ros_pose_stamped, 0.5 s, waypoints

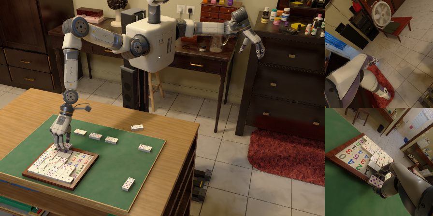R 125 -766 868, -2 -4 -100, 30 -95 3, 25, tips 15 28 124, 24 67 125, 7 67 125, -10 43 56, -22 42 51. L 569 214 1110, 0 0 -100, -100 0 0, 96, tips 15 12 123, 21 -106 124, 4 -106 125, -13 -107 122, -28 -104 102. Base. Camera 1151 -1399 1814, -50 67 -55, 80 60 2
right_pose: {position: {x: 0.1251, y: -0.7662, z: 0.8683}, orientation: {x: 0.988, y: 0.153, z: -0.013, w: 0.017}}
right_gripper: {position: 0.0245}
right_thumb: {thumb_x: 0.0152, thumb_y: 0.0278, thumb_z: 0.1243}
right_index: {index_x: 0.0239, index_y: 0.0673, index_z: 0.1253}
right_middle: {middle_x: 0.0065, middle_y: 0.0673, middle_z: 0.1254}
right_ring: {ring_x: -0.0100, ring_y: 0.0429, ring_z: 0.0558}
right_little: {little_x: -0.0219, little_y: 0.0418, little_z: 0.0509}
left_pose: {position: {x: 0.5692, y: 0.2139, z: 1.1100}, orientation: {x: 0.707, y: -0.707, z: 0.000, w: 0.000}}
left_gripper: {position: 0.0960}
left_thumb: {thumb_x: 0.0150, thumb_y: 0.0120, thumb_z: 0.1231}
left_index: {index_x: 0.0211, index_y: -0.1056, index_z: 0.1242}
left_middle: {middle_x: 0.0040, middle_y: -0.1062, middle_z: 0.1253}
left_ring: {ring_x: -0.0126, ring_y: -0.1069, ring_z: 0.1215}
left_little: {little_x: -0.0281, little_y: -0.1044, little_z: 0.1022}
base: {forward: 0.0000, left: 0.0000, turn_left: 0.000}

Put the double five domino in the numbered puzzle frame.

right_pose: {position: {x: 0.1241, y: -0.7664, z: 0.8663}, orientation: {x: 0.988, y: 0.153, z: -0.013, w: 0.017}}
right_gripper: {position: 0.0097}
right_thumb: {thumb_x: 0.0152, thumb_y: 0.0338, thumb_z: 0.1233}
right_index: {index_x: 0.0239, index_y: 0.0643, index_z: 0.1243}
right_middle: {middle_x: 0.0065, middle_y: 0.0643, middle_z: 0.1244}
right_ring: {ring_x: -0.0102, ring_y: 0.0432, ring_z: 0.0557}
right_little: {little_x: -0.0215, little_y: 0.0418, little_z: 0.0509}
left_pose: {position: {x: 0.5693, y: 0.2141, z: 1.1100}, orientation: {x: 0.707, y: -0.707, z: 0.000, w: 0.000}}
